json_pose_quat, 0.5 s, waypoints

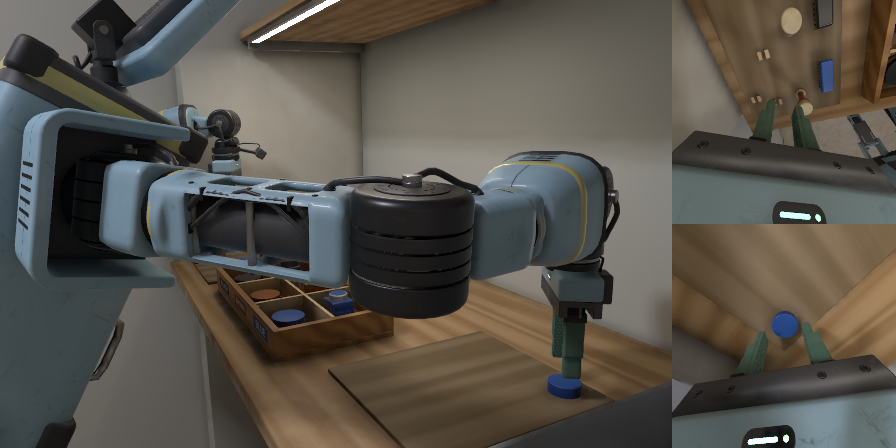R 510 -531 55, -1 0 -100, 76 65 -1, 48. L 491 353 154, 0 0 -100, -64 -77 0, 24. Base. Camera -85 -843 358, 59 78 -19, 79 -61 -4
{"right": {"position": [0.510, -0.531, 0.055], "rotation": [0.003, -0.416, -0.909, 0.003], "gripper": 0.048}, "left": {"position": [0.491, 0.353, 0.154], "rotation": [0.001, -0.941, 0.338, 0.002], "gripper": 0.024}, "base": [0.000, 0.000, 0.000]}

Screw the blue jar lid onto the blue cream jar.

{"right": {"position": [0.511, -0.529, 0.029], "gripper": 0.054}}
